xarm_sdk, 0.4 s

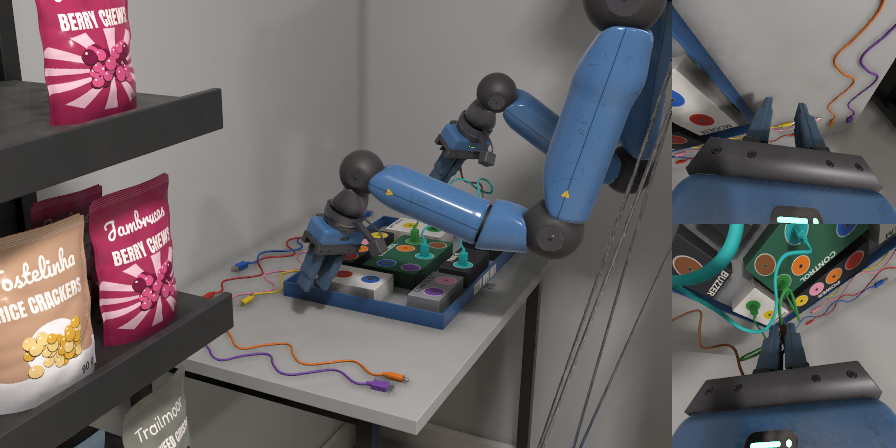R 441 -112 985, 52 -16 -84, 54 82 18, 10. L 551 262 880, 39 4 -92, 43 87 22, 33. Base. Camera -52 1526 1468, 38 -86 -33, -92 -40 -1
right.set_servo_cartesian([440.8, -112.0, 984.9, 167.7, 31.1, 140.0])
right.set_gripper_position(92)
left.set_servo_cartesian([551.2, 262.2, 880.3, 166.5, 18.7, 149.2])
left.set_gripper_position(297)
base.move(0.0, 0.0, 0.0)

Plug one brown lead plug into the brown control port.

right.set_servo_cartesian([428.1, -94.2, 902.2, 180.0, 30.1, 154.8])
right.set_gripper_position(0)
left.set_servo_cartesian([551.4, 262.2, 880.2, 166.5, 18.8, 149.2])
